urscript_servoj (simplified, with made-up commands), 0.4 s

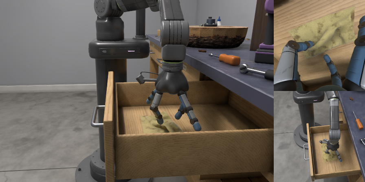R joints -42 81 -55 58 -118 -68 56, 618 186 661, -2 0 -100, -45 90 1, 49, tips 0 -35 147, 114 0 129, 0 30 146, -115 0 129. Camera 1273 22 953, -95 9 -30, 9 100 0
servoj([-0.7361, 1.4154, -0.9592, 1.0177, -2.0571, -1.1818, 0.9799])
rq_move(172)
set_thumb([0.000, -0.035, 0.147])
set_index([0.114, 0.000, 0.129])
set_middle([0.000, 0.030, 0.146])
set_ring([-0.115, 0.000, 0.129])

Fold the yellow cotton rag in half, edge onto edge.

servoj([-0.7067, 1.4569, -0.9908, 0.9307, -2.0318, -1.2173, 1.3207])
rq_move(185)
set_thumb([0.000, -0.031, 0.146])
set_middle([0.000, 0.031, 0.146])
set_ring([-0.114, 0.000, 0.130])
